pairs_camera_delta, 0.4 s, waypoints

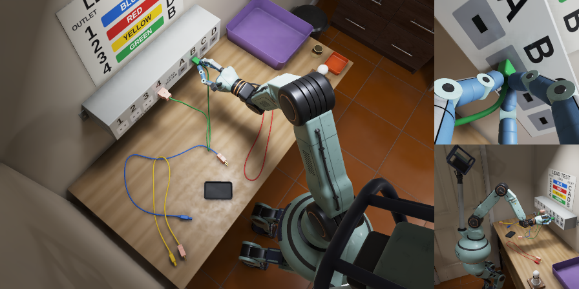R -53 -289 1139, -78 -56 28, 53 -83 -16, 6, tips 0 -12 146, 9 6 146, -8 6 146. Base. Camera 1978, 4 -39 -92

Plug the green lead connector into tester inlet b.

position x=-3 y=-1 z=+0 rotation rx=+0.1 ry=+0.1 rz=+0.0 grip=+12 thumb thumb_x=+0 thumb_y=-4 thumb_z=+1 index index_x=+6 index_y=+2 index_z=+1 middle middle_x=-10 middle_y=+2 middle_z=+2 | base forward=+0 left=+0 turn_left=+0.0
